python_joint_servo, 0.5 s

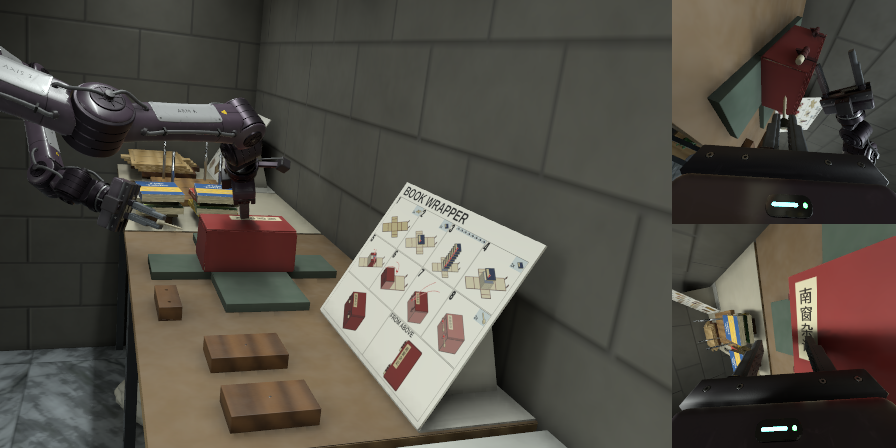R joints 69 1 -58 40 -59 -3 -64, 670 121 149, 21 69 -69, -1 -71 -71, 60. L joints 55 61 -117 116 46 -15 -23, 484 113 99, 83 -52 -22, 30 7 95, 10. Torso joints 741. Base. Camera 364 -1248 457, 35 90 -24, 93 -34 11
right.servo_j([1.210, 0.021, -1.010, 0.691, -1.025, -0.051, -1.113])
right.gripper.move(0.060)
left.servo_j([0.955, 1.065, -2.039, 2.021, 0.803, -0.260, -0.405])
left.gripper.move(0.010)
torso.move(0.741)
base.move(0.000, 0.000, 0.000)

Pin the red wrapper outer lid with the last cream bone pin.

right.servo_j([1.210, 0.019, -1.011, 0.685, -1.025, -0.048, -1.115])
left.servo_j([0.987, 1.158, -2.112, 1.831, 0.876, 0.137, -0.526])
left.gripper.move(0.000)
